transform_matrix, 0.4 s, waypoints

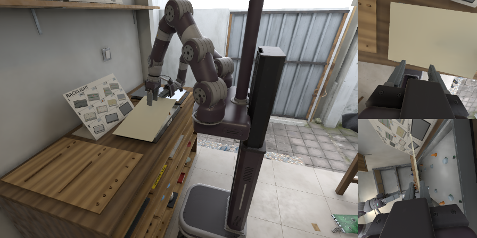R 476 -263 114, 38 89 -24, 0 -26 -97, 16. L 405 4 208, 17 0 -99, 0 -100 0, 61. Base. Camera -40 866 637, 28 -82 -50, -95 -31 -1
right matrix: 0.925 -0.004 0.380 0.476 -0.368 -0.257 0.894 -0.263 0.094 -0.966 -0.239 0.114; gripper: 0.016
left matrix: 0.986 -0.003 0.166 0.405 -0.003 -1.000 0.001 0.004 0.166 -0.001 -0.986 0.208; gripper: 0.061
base: 0.000 0.000 0.000

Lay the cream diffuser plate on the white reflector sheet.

right matrix: 0.925 -0.005 0.379 0.476 -0.349 -0.399 0.848 -0.265 0.147 -0.917 -0.371 0.091; gripper: 0.022
left matrix: 0.986 -0.002 0.164 0.405 -0.001 -1.000 -0.001 0.004 0.164 0.001 -0.986 0.208
